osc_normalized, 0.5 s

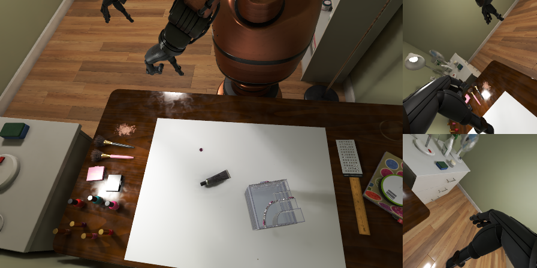R 545 98 304, 0 0 -100, 100 0 0, 81, tips 13 -10 103, 18 89 104, 3 90 105, -11 90 102. L 291 385 350, 0 0 -100, -100 0 0, 60, tips 13 11 103, 13 -89 104, 5 -36 64, -8 -33 58. Camera 81 797 817, 14 -43 -89, -99 -14 -9

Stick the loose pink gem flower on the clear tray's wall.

[0.000, 0.000, 0.000, 0.000, 0.000, 0.000, -1.00, 0.000, 0.000, 0.000, 0.000, 0.000, 0.000, 0.000, 0.000, 0.000, 0.000, 0.000, 0.000, -0.029, 0.121, 0.059, 0.095, 0.023, 0.052, -0.51, 0.000, 0.000, 0.000, 0.000, 0.000, 0.000, 0.002, -0.008, -0.005, 0.002, -0.005, -0.007]
